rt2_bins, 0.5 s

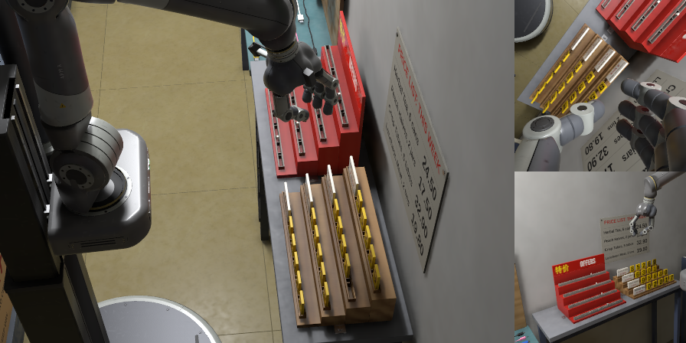R 503 45 383, 26 8 -96, 77 58 26, 17, tips 0 -6 173, 30 34 180, 0 34 180, -30 34 180. Camera 291 -1091 1448, 7 68 -73, 99 -12 -2

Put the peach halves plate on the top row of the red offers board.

0 131 163 138 157 110 19 235 128 128 128 128 127 128 128 126 127 128 126 127
